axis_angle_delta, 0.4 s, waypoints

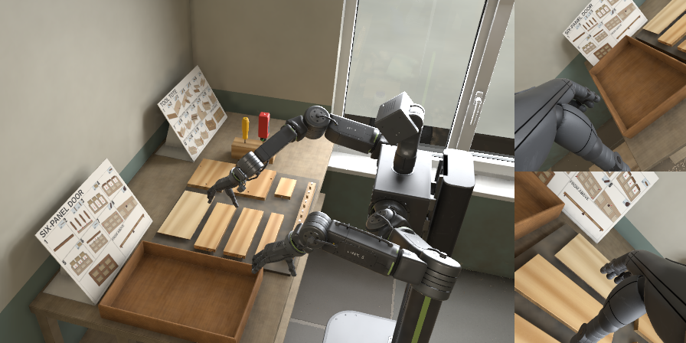R 631 57 971, -1 0 -100, 100 1 -1, 81, tips 13 -10 103, 18 89 104, 3 90 105, -11 90 102, -24 88 86. L 341 456 1126, 0 0 -100, -100 0 0, 81, tips 13 10 103, 18 -89 104, 3 -90 105, -11 -90 102, -24 -88 86. Base. Camera 132 1392 2134, 22 -78 -58, -96 -28 2

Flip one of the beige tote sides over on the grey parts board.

right position: 3.5 2.5 -9.1; rotation: 0.25 -0.97 -0.02 0.5
left position: 0.0 0.0 0.0
base: 0.0 0.0 0.0
